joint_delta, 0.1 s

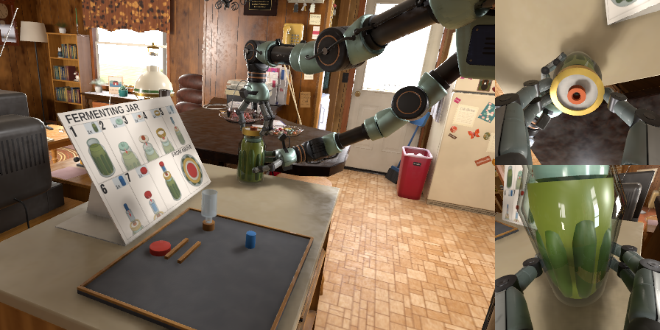R joints 30 -10 29 95 -41 -31, 651 47 54, 61 76 -24, 78 -63 0, 84, tips 0 -52 145, 12 49 147, -12 49 147. L joints 60 -18 31 -9 -93 -162, 654 53 177, -1 1 -100, 100 4 -1, 67, tips 0 43 145, 12 -41 146, -12 -41 146. Torso joints 885. Base. Camera 6 908 399, 58 -75 -31, -78 -63 6

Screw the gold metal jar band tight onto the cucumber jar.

R501501498501499500486t500534495i500472497m500472497 L501500495500504486505t500503500i500497500m500497500 B500500500
